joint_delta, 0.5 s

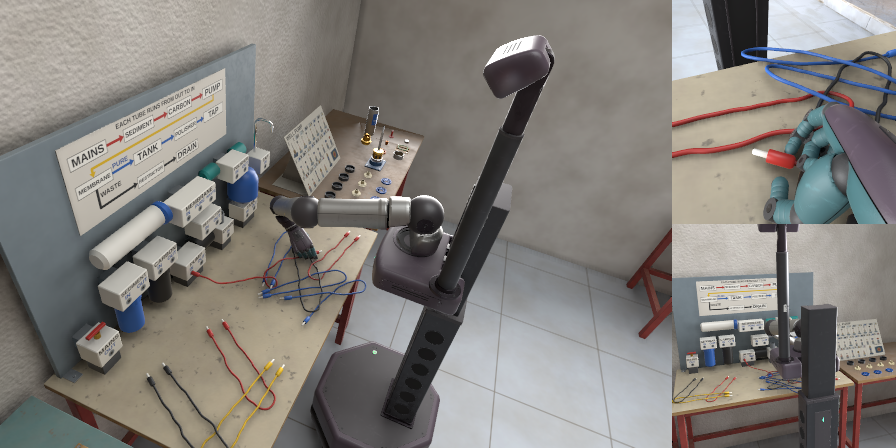R joints -15 101 -58 63 -121 -96 14, 422 -129 4, -36 -35 -87, -69 72 0, 13, tips 17 27 107, 17 67 107, 7 44 74, -10 41 66, -21 39 59. Torso joints 778. Base. Camera 40 1081 1161, 20 -76 -62, -92 -36 14

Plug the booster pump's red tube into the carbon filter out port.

R505507502489503503505499t501499500i500500500m499499500r501499500l500500500 B500500500
